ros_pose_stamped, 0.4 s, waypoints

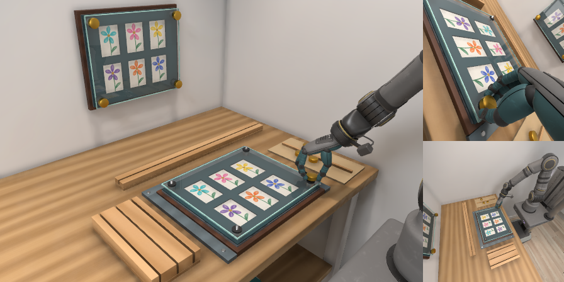R 365 -97 53, 0 0 -100, 90 43 0, 18, tips 13 23 104, 21 52 105, 5 54 105. Base. Camera 12 585 511, 64 -62 -45, -68 -73 2
pose: {position: {x: 0.3649, y: -0.0968, z: 0.0534}, orientation: {x: 0.532, y: 0.847, z: -0.001, w: 0.002}}
gripper: {position: 0.0180}
thumb: {thumb_x: 0.0129, thumb_y: 0.0225, thumb_z: 0.1044}
index: {index_x: 0.0210, index_y: 0.0522, index_z: 0.1052}
middle: {middle_x: 0.0053, middle_y: 0.0541, middle_z: 0.1054}
base: {forward: 0.0000, left: 0.0000, turn_left: 0.000}

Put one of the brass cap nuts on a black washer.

pose: {position: {x: 0.3655, y: -0.0958, z: 0.0543}, orientation: {x: 0.411, y: 0.911, z: -0.001, w: 0.002}}
gripper: {position: 0.0204}
thumb: {thumb_x: 0.0129, thumb_y: 0.0210, thumb_z: 0.1045}
index: {index_x: 0.0211, index_y: 0.0541, index_z: 0.1053}
middle: {middle_x: 0.0054, middle_y: 0.0555, middle_z: 0.1054}
base: {forward: -0.0001, left: -0.0001, turn_left: 0.000}
